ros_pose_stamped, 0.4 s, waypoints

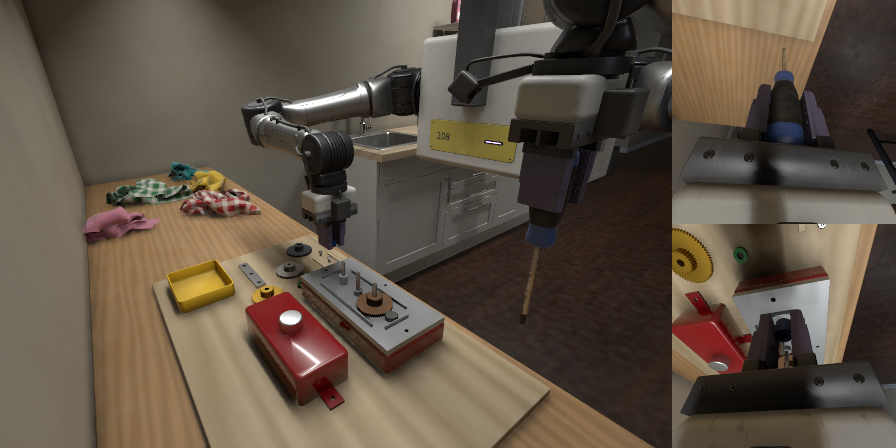R 412 -70 129, 0 0 -100, -100 3 0, 17. L 407 303 318, 0 0 -100, -100 3 0, 29. Base. Camera 761 436 427, -53 -75 -40, -80 59 -3
right_pose: {position: {x: 0.4121, y: -0.0698, z: 0.1289}, orientation: {x: -0.697, y: 0.717, z: 0.001, w: 0.001}}
right_gripper: {position: 0.0167}
left_pose: {position: {x: 0.4070, y: 0.3026, z: 0.3176}, orientation: {x: 0.696, y: -0.718, z: 0.001, w: 0.000}}
left_gripper: {position: 0.0288}
base: {forward: 0.0000, left: 0.0000, turn_left: 0.000}

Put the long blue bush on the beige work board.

right_pose: {position: {x: 0.4059, y: -0.1161, z: 0.0686}, orientation: {x: -0.697, y: 0.717, z: 0.001, w: 0.000}}
right_gripper: {position: 0.0004}
left_pose: {position: {x: 0.4069, y: 0.3027, z: 0.3177}, orientation: {x: 0.696, y: -0.718, z: 0.000, w: 0.000}}
left_gripper: {position: 0.0003}
base: {forward: 0.0000, left: -0.0002, turn_left: 0.000}
